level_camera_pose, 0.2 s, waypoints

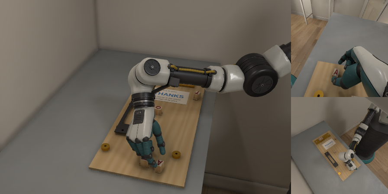R 41 597 648, 40 90 -20, -43 -1 -90, 25, tips 15 19 125, 15 75 125, 6 43 74, -10 40 66, -21 39 60. Base. Camera 654, 1 53 85, 100 -1 0
R510649412540590480457499410025t500500500i500500500m500500500r500500500l500500500 B500500500

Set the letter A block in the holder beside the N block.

R510649412540590481457500410025r500501500
